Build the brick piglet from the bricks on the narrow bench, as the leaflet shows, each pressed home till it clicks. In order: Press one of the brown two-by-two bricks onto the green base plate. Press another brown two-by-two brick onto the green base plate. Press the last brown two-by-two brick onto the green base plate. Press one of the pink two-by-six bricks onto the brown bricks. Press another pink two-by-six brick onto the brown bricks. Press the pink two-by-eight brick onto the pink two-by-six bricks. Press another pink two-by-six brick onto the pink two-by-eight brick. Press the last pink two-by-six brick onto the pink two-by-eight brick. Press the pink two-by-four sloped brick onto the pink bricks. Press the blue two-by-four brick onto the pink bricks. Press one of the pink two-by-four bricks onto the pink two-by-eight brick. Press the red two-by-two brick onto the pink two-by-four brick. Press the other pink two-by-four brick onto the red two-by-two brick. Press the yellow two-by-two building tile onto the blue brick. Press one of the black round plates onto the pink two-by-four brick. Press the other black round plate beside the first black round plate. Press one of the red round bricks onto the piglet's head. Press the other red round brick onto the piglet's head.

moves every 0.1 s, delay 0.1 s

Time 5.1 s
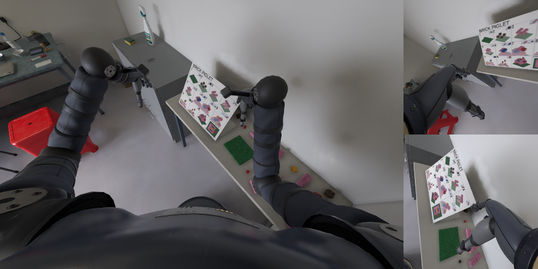C558 R541603343500600500509500600096t515488623i523606624m506606625r490540566l479539560e558619276 L441598362500600500491500400096t515512623i521394624m504394625r487393622l472396602e395595289

B500500581
B500500578
B500500576
L501500500 B500500573
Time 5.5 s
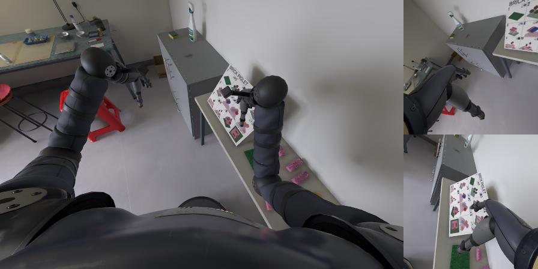C558 R541603343500600500509500600096t515488623i523606624m506606625r490540566l479539560e556619278 L442598362500600500491500400096t515512623i521394624m504394625r487393622l472396602e393595286

B500500568
R501500500 B500500563
B500500558
B500500553
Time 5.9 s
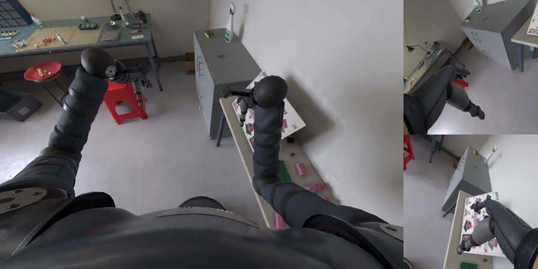C558 R542603343500600500509500600096t515488623i523606624m506606625r490540566l479539560e558619276 L442598362500600500491500400096t515512623i521394624m504394625r487393622l472396602e395595289

R501500499 B500500548
L501500500 B500500542
B500500535
B500500528
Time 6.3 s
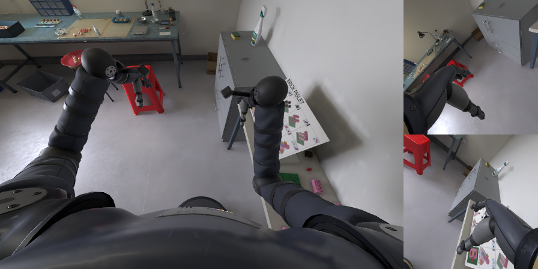C558 R542603343500600500509500600096t515488623i523606624m506606625r490540566l479539560e557619277 L442598362500600500491500400096t515512623i521394624m504394625r487393622l472396602e394595288

L502499500 B500500522
R501500500 B500500516
R502500500 B500500509
L501500500 B502500502
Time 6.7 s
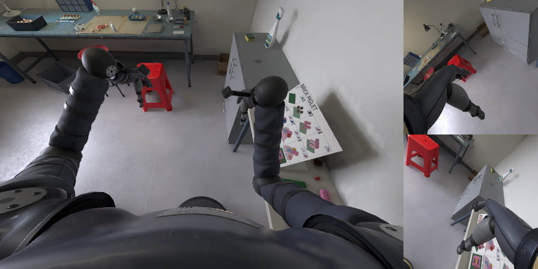C558 R542603343500600500509500600096t515488623i523606624m506606625r490540566l479539560e558619276 L442598362500600500491500400096t515512623i521394624m504394625r487393622l472396602e395595289

B510500499
B521500499
B533500500
B544500500
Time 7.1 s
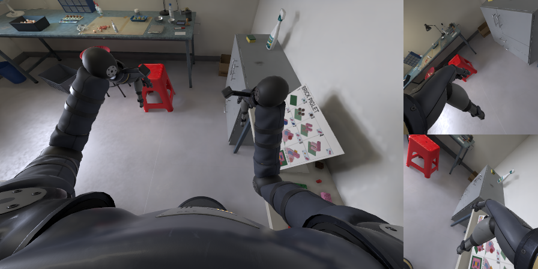C558 R542603344500600501509499600096t515488623i523606624m506606625r490540566l479539560e558619278 L442597363500600500491500400096t515512623i521394624m504394625r487393622l472396602e395595291

B553500500
R500501502 B560500500
B564500500
B565500500
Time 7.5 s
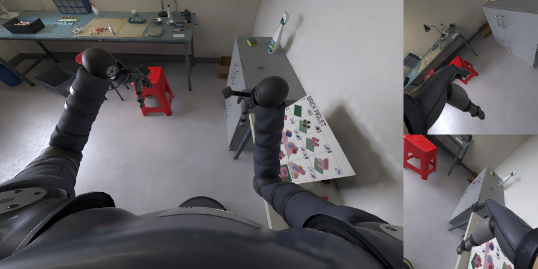C558 R542603343500600500509500600096t515488623i523606624m506606625r490540566l479539560e558619276 L442598363500600500491500400096t515512623i521394624m504394625r487393622l472396602e395595290

B565500499
B563500499
B558500500
B551500500
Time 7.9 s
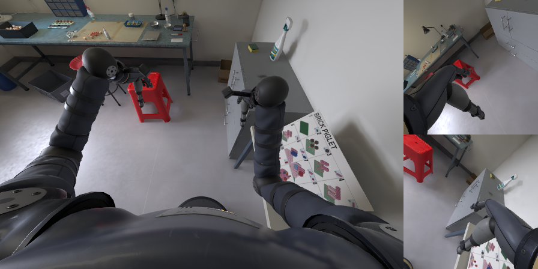C559 R542603343500600500509500600096t515488623i523606624m506606625r490540566l479539560e558619279 L442598362500600500491500400096t515512623i521394624m504394625r487393622l472396602e395595292

B542500500
B531500500
B520500500
hold
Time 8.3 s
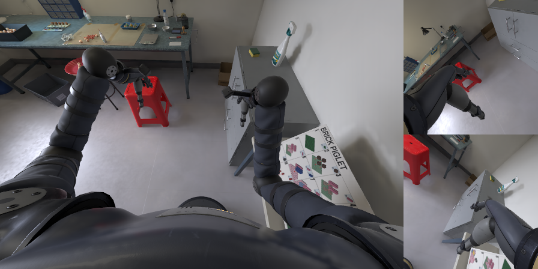C559 R542604343500600500509500600096t515488623i523606624m506606625r490540566l479539560e558619276 L442598362500600499491499400096t515512623i521394624m504394625r487393622l472396602e395595289

B501500496
B499500490
B500500481
B500500473
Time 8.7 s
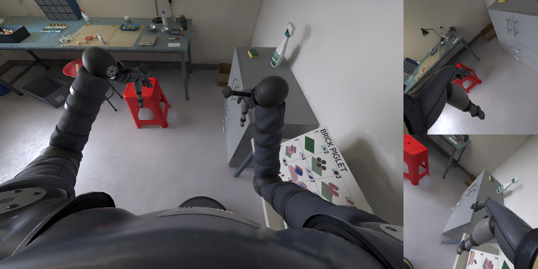C558 R542603343500600500509500600096t515488623i523606624m506606625r490540566l479539560e558619277 L442597363500600500491500400096t515512623i521394624m504394625r487393622l472396602e396595291

R502501502 L502501503 B500500466
B500500460
B500500453
B500500446
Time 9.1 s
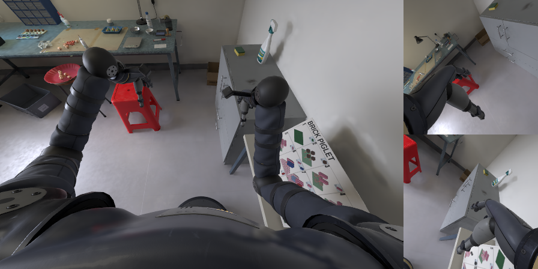C559 R542603343500600500509500600096t515488623i523606624m506606625r490540566l479539560e559619275 L442598363500600500491500400096t515512623i521394624m504394625r487393622l472396602e397595292

R501500500 B500500441
L501500501 B500500436
R501501500 B500500431
R501500499 B500500426
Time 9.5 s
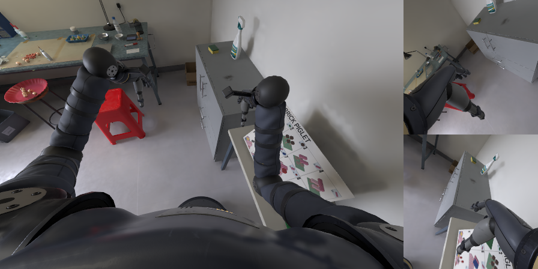C559 R542603343500600500509500600096t515488623i523606624m506606625r490540566l479539560e558619276 L442598363500600500491500400096t515512623i521394624m504394625r487393622l472396602e396595290

L501499499 B500500423
B500500420
L501500500 B500500418
B500500416
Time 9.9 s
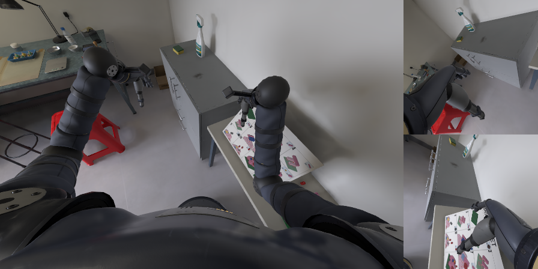C558 R542603343500600500509500600096t515488623i523606624m506606625r490540566l479539560e560619274 L443598363500600500491500400096t515512623i521394624m504394625r487393622l472396602e398595293

B500500416
B500500415
B500500416
B500500417
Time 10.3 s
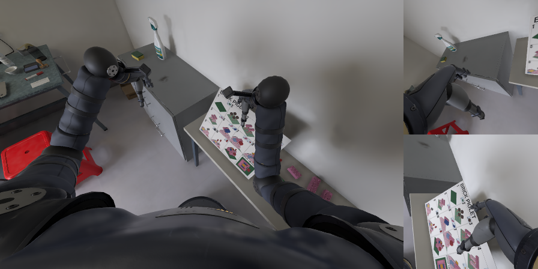C558 R542603343500600500509500600096t515488623i523606624m506606625r490540566l479539560e560619274 L443598363500600500491500400096t515512623i521394624m504394625r487393622l472396602e398595293

B500500419
B500500422
B500500425
B500500429
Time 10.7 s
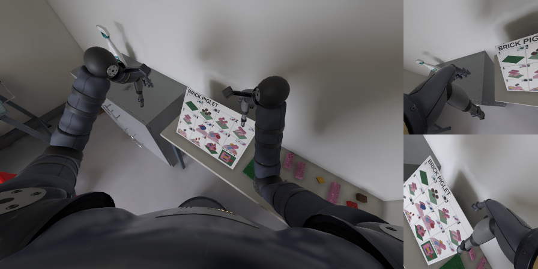C558 R542603343500600500509500600096t515488623i523606624m506606625r490540566l479539560e560619274 L443598363500600500491500400096t515512623i521394624m504394625r487393622l472396602e397595293

B500500434
B500500440
L499500499 B500500445
B500500451
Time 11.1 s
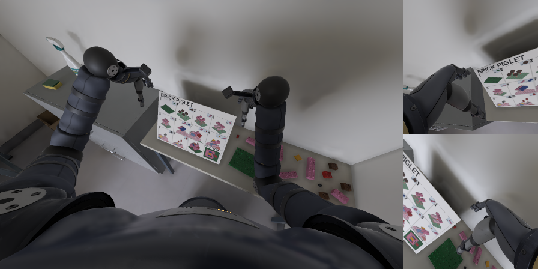C558 R542603343500600500509500600096t515488623i523606624m506606625r490540566l479539560e559619275 L443598363500600500491500400096t515512623i521394624m504394625r487393622l472396602e397595292

B500500458
R499500500 B500500465
B500500472
B500500479
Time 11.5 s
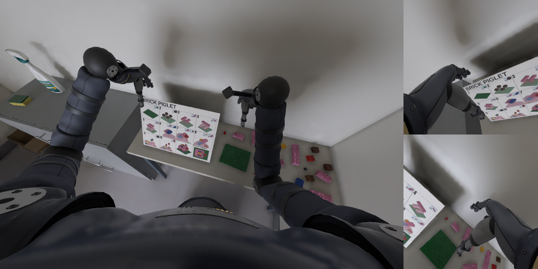C558 R542603343500600500509500600096t515488623i523606624m506606625r490540566l479539560e558619276 L442598363500600500491500400096t515512623i521394624m504394625r487393622l472396602e395595290

L499500499 B500500486
R499500500 L498500499
hold
hold
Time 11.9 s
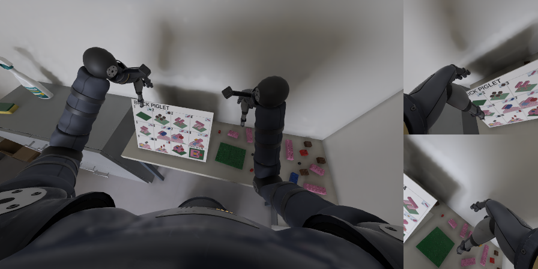C558 R542603343500600500509500600096t515488623i523606624m506606625r490540566l479539560e558619276 L442598362500600500491500400096t515512623i521394624m504394625r487393622l472396602e395595290

hold
hold
hold
R511499500t500507501i500489501m500493500e513499501
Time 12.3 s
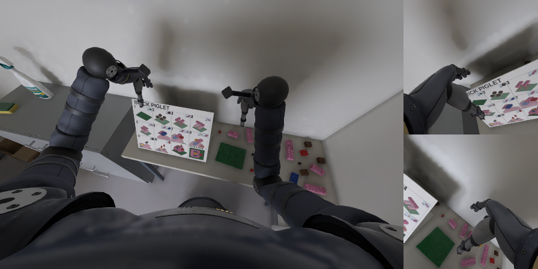C558 R542603343500600500509500600096t515488623i523606624m506606625r490540566l479539560e558619276 L442598362500600500491500400096t515512623i521394624m504394625r487393622l472396602e395595290

R522498500t500512501i500485501m500488500e529497502
R535498501t500512501i501487500m500488500e545495500
R544501501t500513500i501489500m500488500e554493495
R551505501t500512500i500488500m500488500e549496486
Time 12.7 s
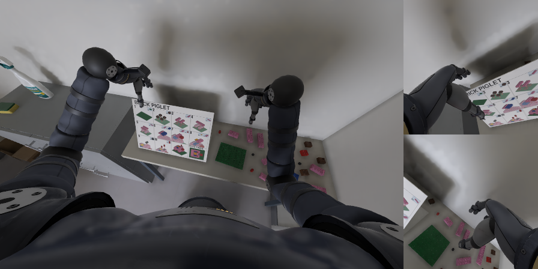C558 R558603344500600500509500600069t515504624i524587625m506591625r490540566l479539560e575617276 L442598362500600500491500400096t515512623i521394624m504394625r487393622l472396602e395595290

R556509501t500513500i500494500m500488500
R557513500500501500500t500505500i500495500m500495500
R557516500t500504500i500497500m500495500
R556519501t500499500i500499500m500499500
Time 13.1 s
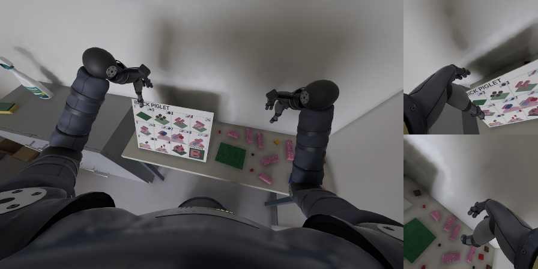C558 R580608344500600500510500600054t515512624i524580625m506582625r490540566l479539560e589617266 L442598363500600500491500400096t515512623i521394624m504394625r487393622l472396602e395595290

R556522501t500511499i499495500m500494499r500501499l500500499
R555524501t500502500i500499500m500498500r500501500l501500500
R553526501t501512499i500493499m500494499r500500499l500500499
R552527501t500497500i500501500m500501500r500500501l500500501
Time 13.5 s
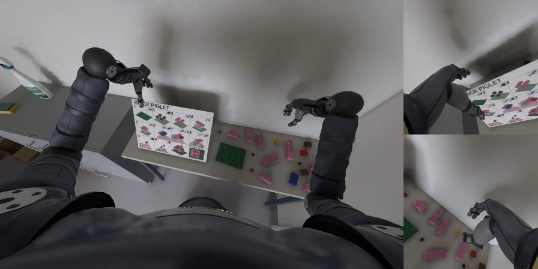C558 R606620345500600500510500600040t516520624i524575625m506576625r490540565l479539559e598617257 L442598363500600500491500400096t515512623i521394624m504394625r487393622l472396602e395595290

R551529501i500502500
R551531501500501500500e508498490
R550533501
R548534501
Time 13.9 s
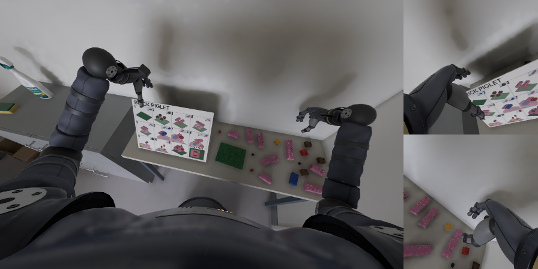C558 R628634345499600499510501599048t515515624i524579625m506579625r490540566l479539560e602615252 L442598362500600500491500400096t515512623i521394624m504394625r487393622l472396602e395595290

R547535501501501499500l500500499
R545538501
R544539501
R541541501
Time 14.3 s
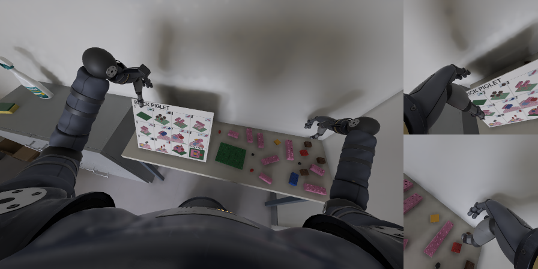C558 R645648345499600500511500599048t515515624i524579625m506579625r490540566l478539559e606612254 L442598363500600500491500400096t515512623i521394624m504394625r487393622l472396602e395595290

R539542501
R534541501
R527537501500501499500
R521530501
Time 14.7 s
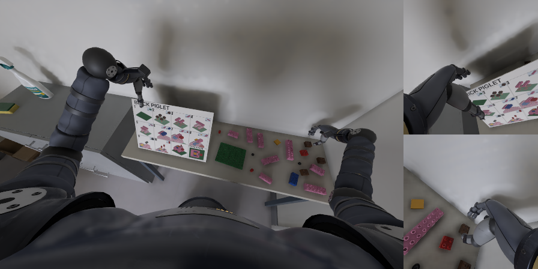C558 R661667345499600500512500599048t515515624i524579625m506579625r490540566l478539559e609606262 L442598362500600500491500400096t515512623i521394624m504394625r487393622l472396602e395595290

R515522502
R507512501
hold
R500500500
